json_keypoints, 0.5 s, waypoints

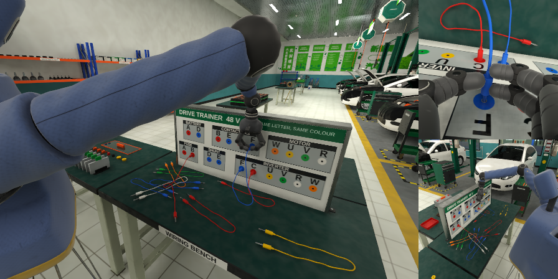R 942 -54 258, 11 6 -99, -50 87 0, 4, tips 0 -16 159, 15 11 159, -15 12 161. Base. Camera 257 -688 642, 53 78 -34, 83 -56 1
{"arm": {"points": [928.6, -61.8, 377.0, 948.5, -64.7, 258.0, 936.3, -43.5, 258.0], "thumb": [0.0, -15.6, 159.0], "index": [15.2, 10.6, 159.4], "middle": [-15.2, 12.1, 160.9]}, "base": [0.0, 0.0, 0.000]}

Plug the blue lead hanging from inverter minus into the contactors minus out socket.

{"arm": {"points": [953.1, -49.9, 377.8, 972.2, -50.9, 258.9, 962.2, -33.6, 258.8], "thumb": [0.0, 4.5, 144.9], "index": [15.2, -3.9, 150.9], "middle": [-15.2, -6.7, 149.9]}, "base": [0.2, 0.1, 0.000]}
